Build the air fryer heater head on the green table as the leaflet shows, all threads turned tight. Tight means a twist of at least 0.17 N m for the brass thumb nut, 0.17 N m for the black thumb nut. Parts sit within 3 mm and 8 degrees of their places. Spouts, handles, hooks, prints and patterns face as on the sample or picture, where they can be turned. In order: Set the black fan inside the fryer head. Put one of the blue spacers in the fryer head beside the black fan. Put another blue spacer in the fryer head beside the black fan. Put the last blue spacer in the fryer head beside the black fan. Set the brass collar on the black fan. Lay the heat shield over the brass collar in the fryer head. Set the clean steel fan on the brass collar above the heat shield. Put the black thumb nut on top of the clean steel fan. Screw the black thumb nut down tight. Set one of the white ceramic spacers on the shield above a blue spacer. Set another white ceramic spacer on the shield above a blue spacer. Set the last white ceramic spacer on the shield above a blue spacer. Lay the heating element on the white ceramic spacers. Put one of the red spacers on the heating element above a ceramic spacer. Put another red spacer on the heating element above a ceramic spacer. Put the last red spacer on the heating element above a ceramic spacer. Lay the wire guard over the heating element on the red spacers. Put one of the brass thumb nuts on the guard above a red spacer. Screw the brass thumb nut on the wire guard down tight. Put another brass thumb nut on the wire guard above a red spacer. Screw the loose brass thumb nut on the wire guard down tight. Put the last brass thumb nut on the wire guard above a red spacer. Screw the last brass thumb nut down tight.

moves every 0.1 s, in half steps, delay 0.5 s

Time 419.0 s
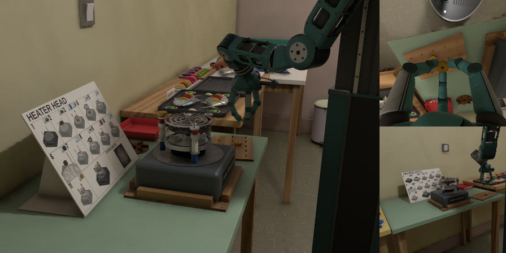C518 R546603589500600500417500444020t500481652i516509652m485509652e577542532

B492500497
Ri489492494m511492494 B478500492
Ri489492494m511492494 B462500487
Ri489492494m511492494 B450501482
Ri489492494m511492494 B443501479
Ri490492494m511492494 B441501479
Ri490492494m511492494 B444501482
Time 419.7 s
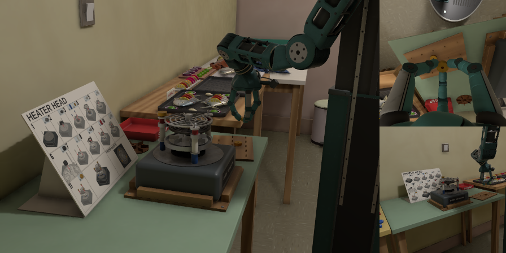C518 R547603590500600500417500445020t500481652i516509651m485509652e578541533

Ri490492494m511492494 B452501484
Ri490492494m511492494 B464501488
Rt500512494i490492494m510491494 B479500493
Ri490492494m510491494
Ri490492494m510491494
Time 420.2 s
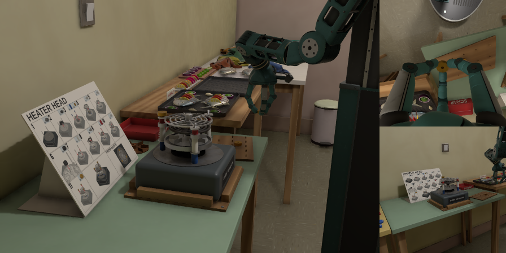C518 R566603616500600499414500450020t500481652i516509651m485509652e593541557

Ri490492495m510491495
Ri490491495m510491495
Ri490491495m510491495
R505500503500500500500i490491495m510491494
Ri490491495m510491494
